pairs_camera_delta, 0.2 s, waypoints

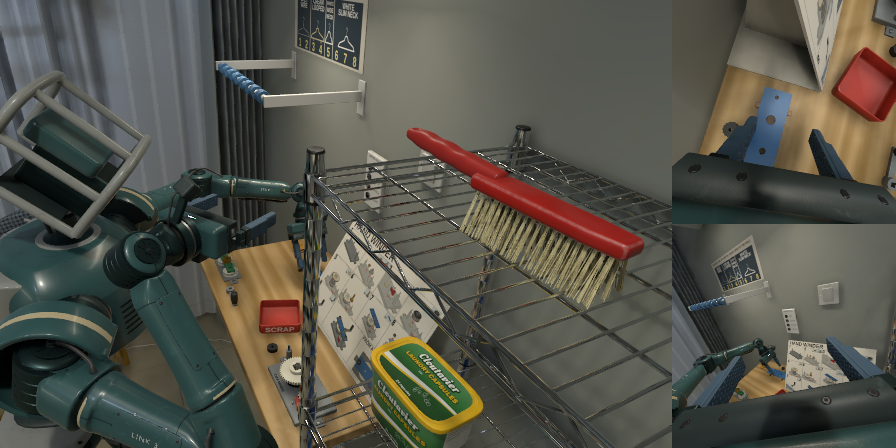R -159 -22 769, 47 -33 82, 88 26 -40, 110. L -72 111 1414, 16 98 9, -87 18 -45, 70. Base. Camera 850, 5 -88 -47

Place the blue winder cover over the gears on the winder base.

R: position x=+0 y=+0 z=+0 | L: position x=+11 y=+4 z=+32 rotation rx=+0.7 ry=+2.4 rz=+1.3 | base forward=+0 left=+0 turn_left=+0.0
